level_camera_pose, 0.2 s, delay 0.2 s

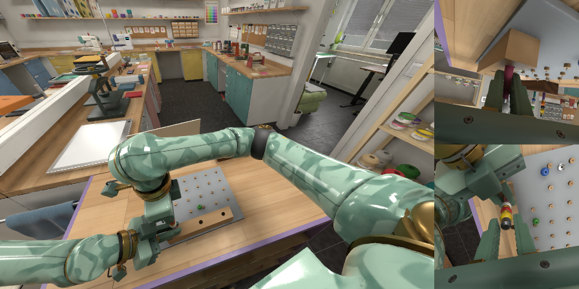R -128 388 171, 0 100 0, -35 1 94, 21. L -129 488 170, 67 57 47, -57 0 82, 10. Base. Head -25 41. Camera 551, 0 65 76, 100 0 0
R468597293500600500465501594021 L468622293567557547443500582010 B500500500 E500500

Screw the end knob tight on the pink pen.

R468597293500600499441501581021 L468622293567557547443500582000
